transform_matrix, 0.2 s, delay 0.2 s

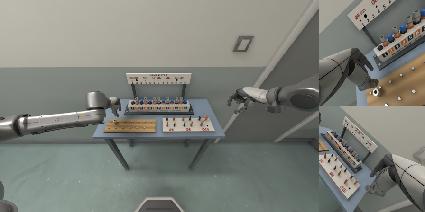R 510 -358 231, 19 7 -98, 92 34 21, 17, tips 15 28 134, 17 73 135, 7 47 80, -11 44 72. L 616 264 83, 4 0 -100, -100 -1 -4, 18, tips 15 -27 134, 16 -75 136, 7 -47 80, -11 -43 71. Base. Head 0 43. Camera 137 -1 594, 72 0 -69, 0 -100 0
right matrix: -0.344 0.919 0.194 0.510 0.939 0.336 0.074 -0.358 0.003 0.208 -0.978 0.231; gripper: 0.017; thumb: 0.015 0.028 0.134; index: 0.017 0.073 0.135; middle: 0.007 0.047 0.080; ring: -0.011 0.044 0.072
left matrix: 0.009 -0.999 0.044 0.616 -1.000 -0.010 -0.004 0.264 0.005 -0.044 -0.999 0.083; gripper: 0.018; thumb: 0.015 -0.027 0.134; index: 0.016 -0.075 0.136; middle: 0.007 -0.047 0.080; ring: -0.011 -0.043 0.071
base: 0.000 0.000 0.000
head: 0.000 0.758

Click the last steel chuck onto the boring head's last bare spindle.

right matrix: -0.344 0.919 0.194 0.510 0.939 0.337 0.072 -0.358 0.001 0.207 -0.978 0.232; index: 0.016 0.074 0.135; middle: 0.006 0.047 0.080
left matrix: 0.009 -0.999 0.035 0.583 -1.000 -0.009 0.003 0.292 -0.003 -0.035 -0.999 0.066; gripper: 0.017; thumb: 0.015 -0.026 0.134; index: 0.016 -0.074 0.135; middle: 0.007 -0.047 0.079
head: -0.001 0.756
